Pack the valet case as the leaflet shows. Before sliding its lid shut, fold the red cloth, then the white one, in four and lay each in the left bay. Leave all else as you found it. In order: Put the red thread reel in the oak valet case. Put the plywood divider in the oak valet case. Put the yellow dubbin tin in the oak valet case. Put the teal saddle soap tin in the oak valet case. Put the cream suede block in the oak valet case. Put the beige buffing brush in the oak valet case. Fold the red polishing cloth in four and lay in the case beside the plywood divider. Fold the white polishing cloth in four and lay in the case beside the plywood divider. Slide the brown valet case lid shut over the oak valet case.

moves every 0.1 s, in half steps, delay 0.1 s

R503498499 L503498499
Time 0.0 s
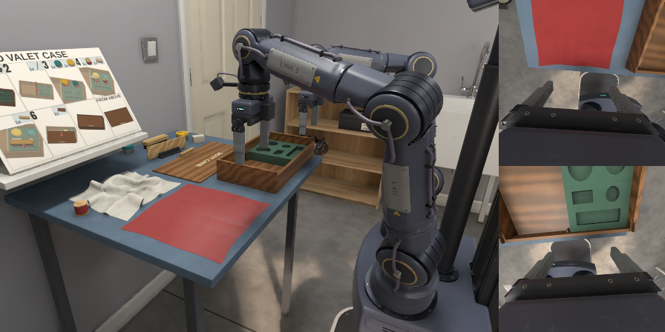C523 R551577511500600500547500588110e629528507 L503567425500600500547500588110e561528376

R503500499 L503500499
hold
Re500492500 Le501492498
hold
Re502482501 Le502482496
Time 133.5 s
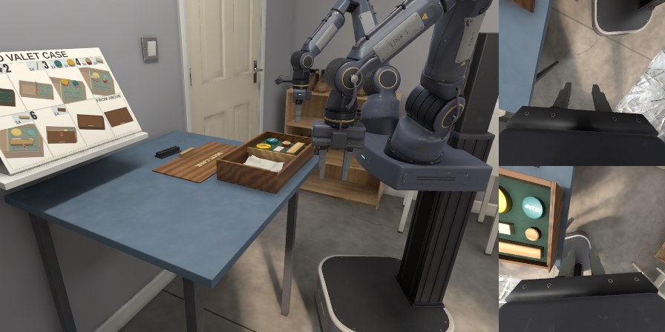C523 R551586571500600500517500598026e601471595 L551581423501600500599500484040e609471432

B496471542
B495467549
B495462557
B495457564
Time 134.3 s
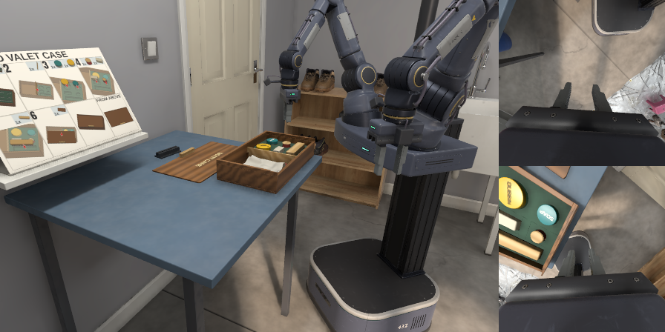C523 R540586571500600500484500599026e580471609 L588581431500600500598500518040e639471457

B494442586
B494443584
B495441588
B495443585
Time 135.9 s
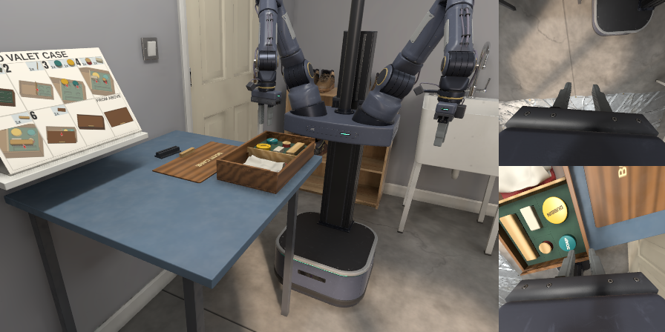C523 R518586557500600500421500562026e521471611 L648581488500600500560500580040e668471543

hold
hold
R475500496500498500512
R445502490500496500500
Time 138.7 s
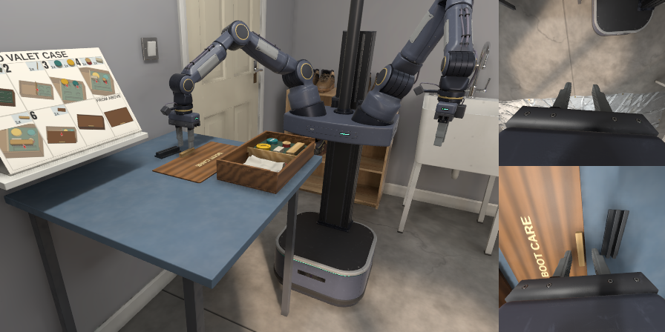C523 R442604542500600500412500547038e489506592 L648581488500600500560500580040e668471544

hold
hold
hold
R504512502
R506526501
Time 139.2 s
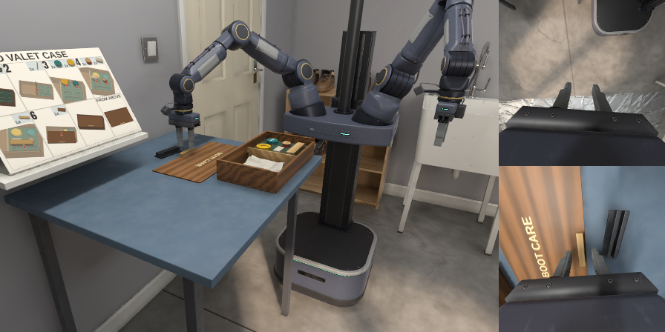C523 R442604541500600500412500547038e489506592 L648581488500600500560500580040e668471544

R508532502
R504526500500500500462
R502518501
hold
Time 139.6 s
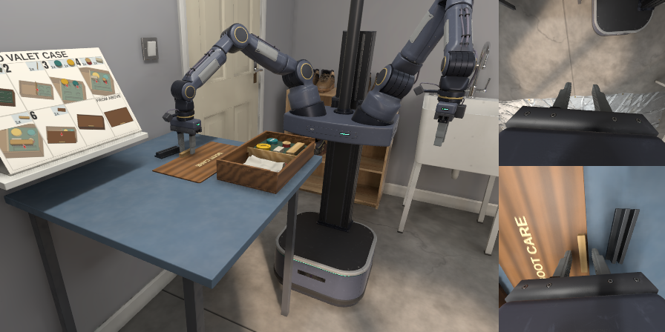C523 R443611541500600500412500547038e488509591 L648581488500600500560500580040e668471544

R501502503
R502500501
hold
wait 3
R502482501499500497500
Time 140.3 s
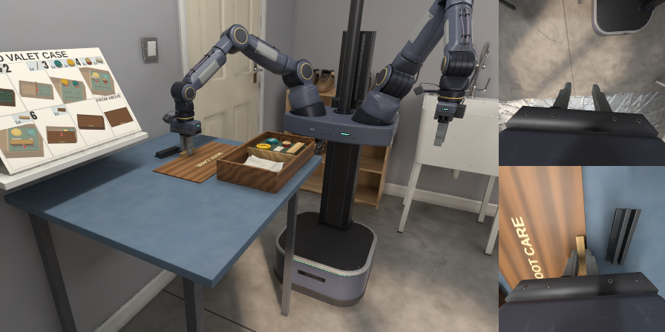C523 R443611541500600500412500547014e488510590 L648581488500600500560500580040e668471544

R502460501497500496500
R500432500
R504416500
R513410496499498497500
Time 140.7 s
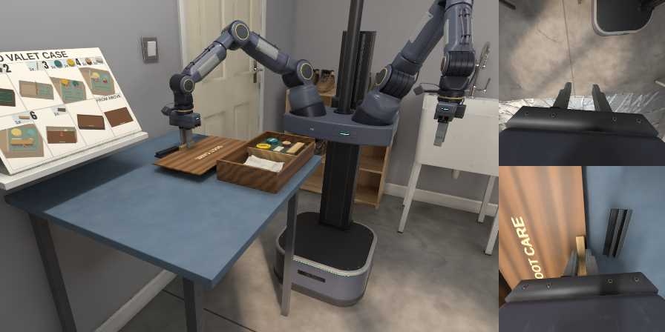C523 R443602541501600499412501547014e489506592 L648581488500600500560500580040e668471544

R527418491499492497500
R550440480498472499500
R572464471500452500500e519470507
R592484463501440498500
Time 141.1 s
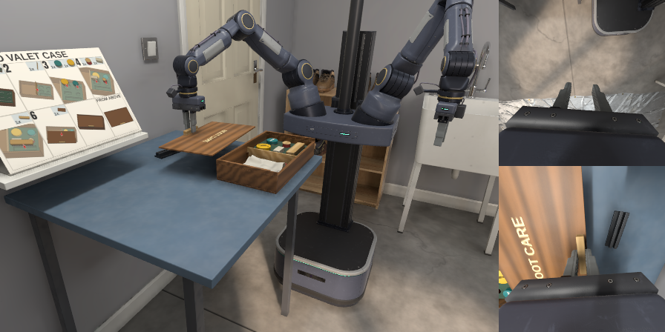C523 R450588538501600499406502534014e493497595 L648581488500600500560500580040e668471544

R597494459499440497500
R601498459499440497500
R601498459499440497500
R601496459500438500500
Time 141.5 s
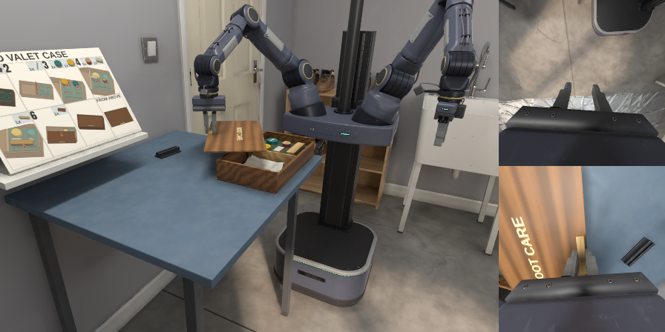C523 R470587530502600500400502490014e498493594 L648581488500600500560500580040e668471544

R601496459501440498500
R603498460499440497500
R600498461499440497500
R601498459499440497500
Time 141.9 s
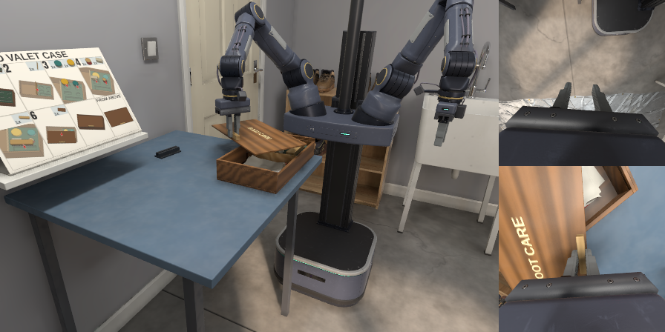C523 R491587521501600501414501449014e502491589 L649581488500600500560500580040e668471544

R601496459501440498500
R600498461501440498500
R600498461501440498500
R598498460501442498500
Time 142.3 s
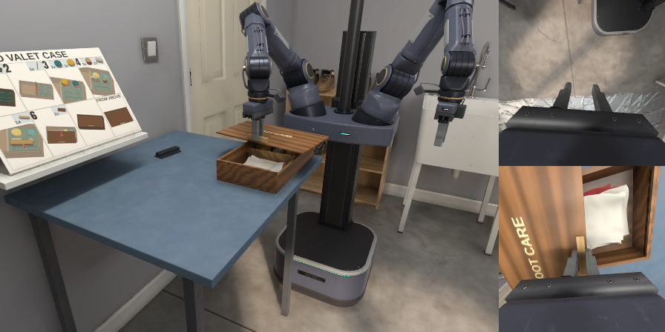C523 R512587512501600501445502417014e506492582 L649581488500600500560500580040e668471544

R601496459501440498500
R600498461500440500500
R597498461500440500500e530526448
R601498459500438500500e534532445
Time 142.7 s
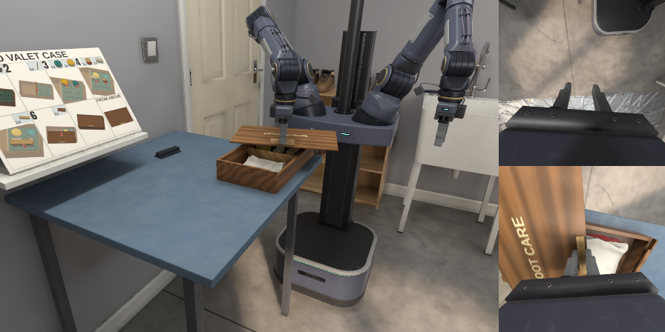C523 R532587503500600502486502401014e512495572 L649581488500600500560500580040e668471544

R599496458501440498500
R597498461501442498500
R600498461500440500500
R598498460500440500500
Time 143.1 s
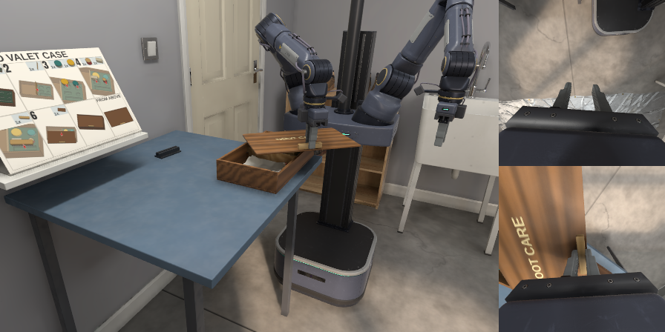C523 R553587495500600502529502404014e520501561 L649581488500600500560500580040e668471544

R600496461500438500500
R600498461500440500500
R597498461500440500500
R592500463500442500500
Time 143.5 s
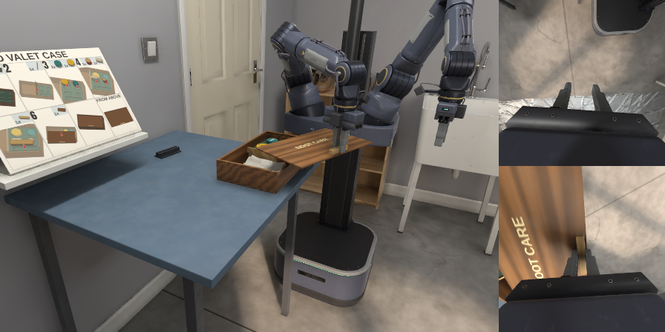C523 R574587486499600502568502427014e534508551 L649581488500600500560500580040e668471544

R579502468498450499500
R549514482498466499500
R521526495500482500500
R500532504
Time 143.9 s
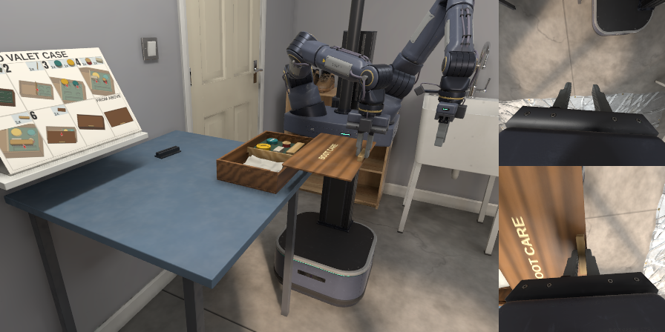C523 R588590480499600501588501452014e547516545 L649581488500600500560500580040e668471544

R493528505
R492516507
R494508504499500502500
hold
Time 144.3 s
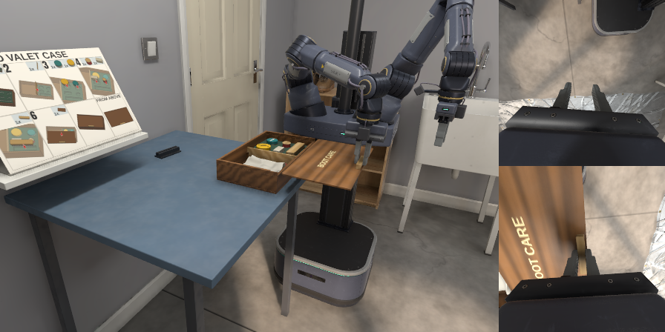C523 R587595480499600501588501453014e547518544 L649581488500600500560500580040e668471544

R498498504501498503500
hold
R500496504501500503500
hold
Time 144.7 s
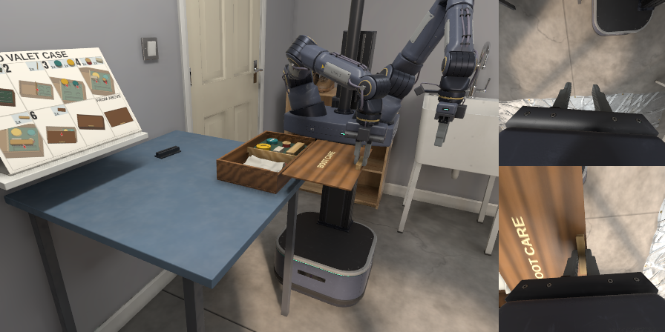C523 R587595480498600501588502453014e547518544 L649581488500600500560500580040e668471544

R498496504
R493496505
R489496508
R489496508
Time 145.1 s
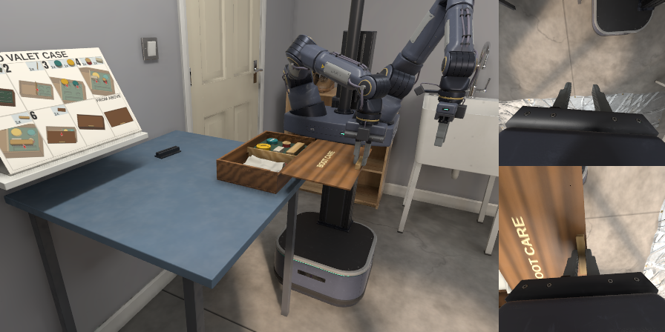C523 R586595481498600501588502453014e547518544 L649581488500600500560500580040e668471544

R491496509
R491496509500500500500
R488498510498500499500
R489498508497500496500
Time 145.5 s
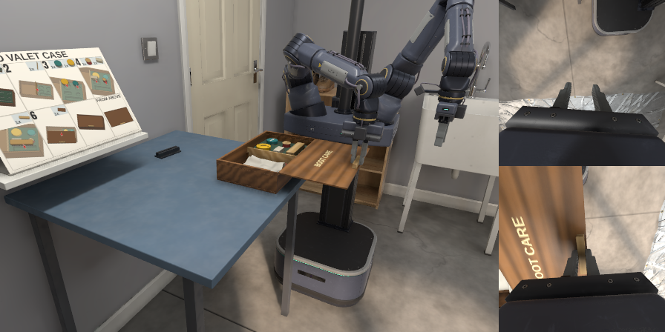C523 R585595482499600501588502453014e544517545 L649581488500600500560500580040e668471544

R489500508
R491500509499500497500e479506503
R492500507499500497500e478506504
R493500505e485504504
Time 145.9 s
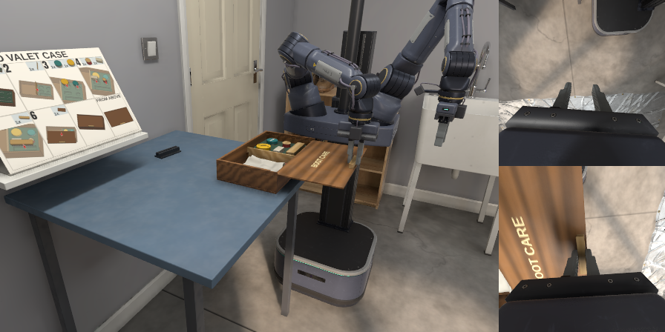C523 R583596483501600499588499453014e540516546 L649581488500600500560500580040e668471544

Re495500502
hold
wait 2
R498498504499500497500
R493498505
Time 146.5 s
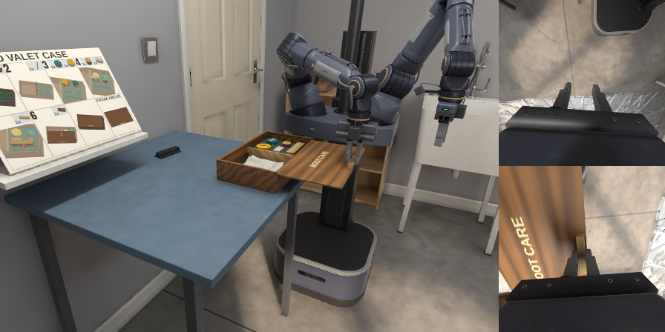C523 R582596483501600499588499453014e539516546 L649581488500600500560500580040e668471544

R489498508
R489498508
R489498508
R490498506
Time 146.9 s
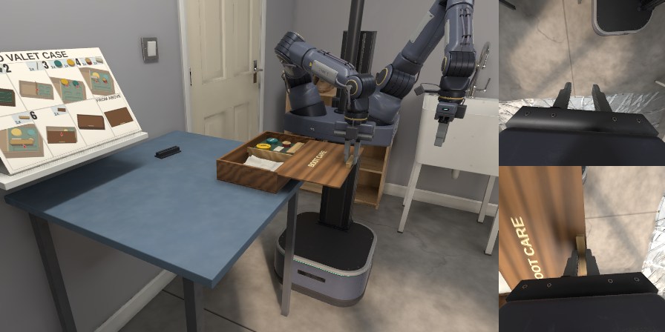C523 R580596484501600499588498453014e536515547 L649581488500600500560500580040e668471544

R490498506498500499500
R491498509
R489498508
R490498506
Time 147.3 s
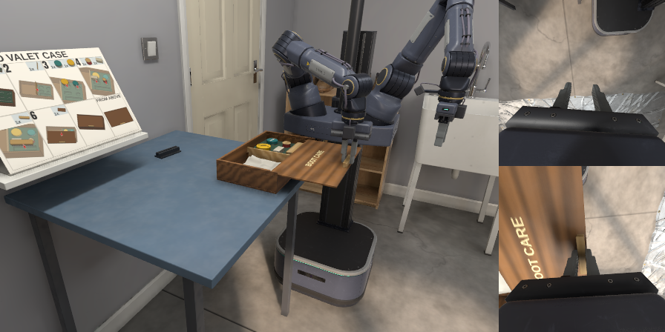C523 R579596485502600499588498453014e535515548 L649581488500600500560500580040e668471544

R490498506
R492498507
R493498505
hold
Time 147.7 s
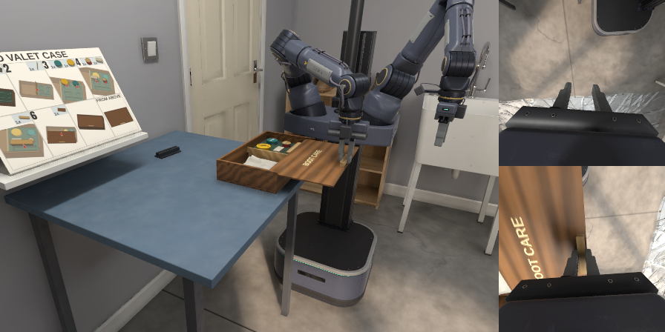C523 R577596486502600499588498453014e533514549 L649581488500600500560500580040e668471544

hold
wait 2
R487498509500500500500
R471498517501500503500
R459498524
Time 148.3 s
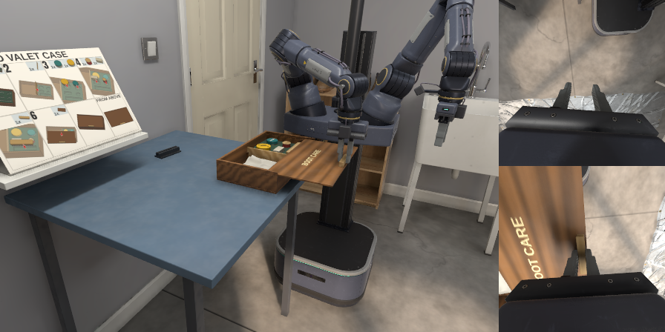C523 R576596487501600499588498453014e532514549 L649581488500600500560500580040e668471544

R456496525
R447496530
R438498534
R437498538501498503500
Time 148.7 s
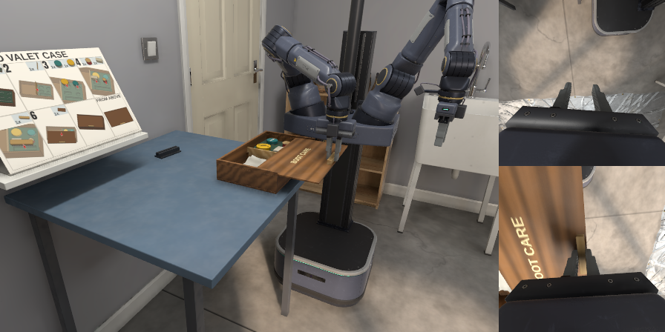C523 R567596491501600499588499453014e525510553 L649581488500600500560500580040e668471544

R436498535
R436496535
R436498535
R440498535
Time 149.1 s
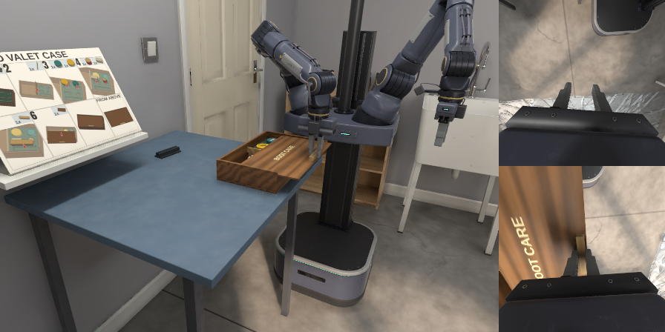C523 R552596499500600499589499453014e514506563 L649581488500600500560500580040e668471544

R450498529
R465498521
R478498513
R487498509
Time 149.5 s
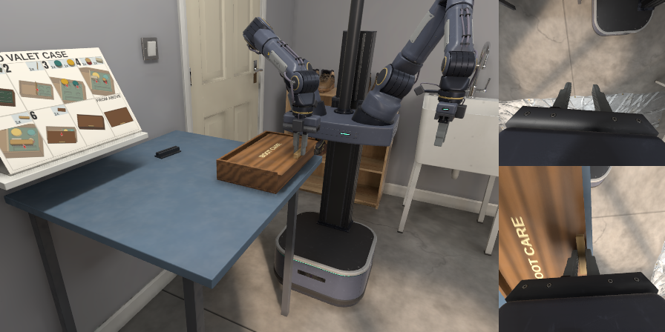C523 R543596504500600500588500453014e509504567 L649581488500600500560500580040e668471544

R490496506
R493498505
R496498504
R496498504
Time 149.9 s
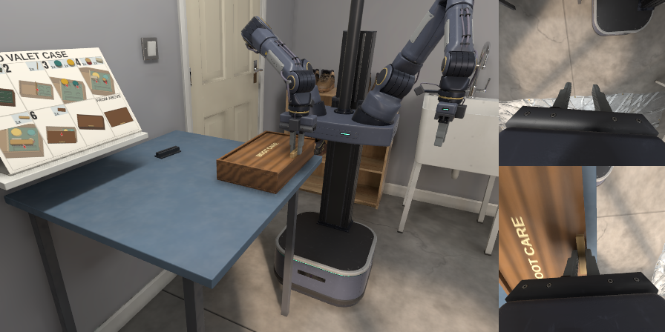C523 R541596505500600500589500454014e508504568 L649581488500600500560500580040e668471544

R496498503500500500500
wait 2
R499500502500500500527
hold
R502500501
